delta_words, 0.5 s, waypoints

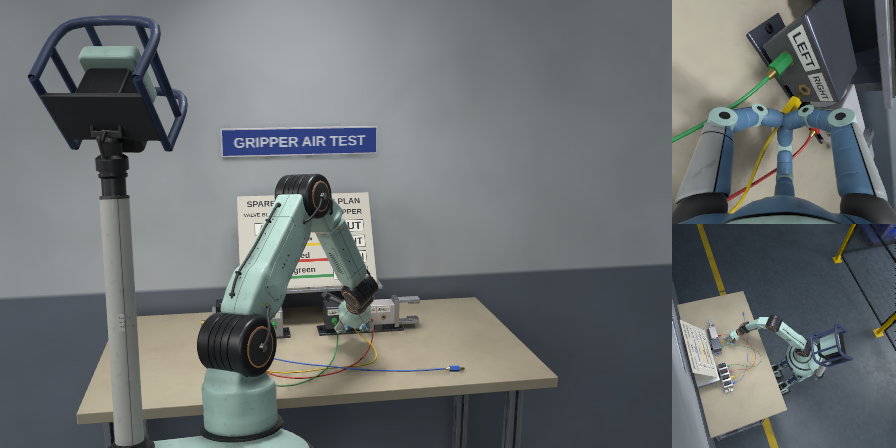R 45 753 1852, -6 68 73, 83 -37 42, 1, tips 0 -9 133, 5 3 131, -9 6 133. Base. Camera 804, 0 24 97, 100 0 0

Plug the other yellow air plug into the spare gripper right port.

R left 1 down 1 away 11 tipaway 0 close 1t500504497i497498499m505496496 B500500500
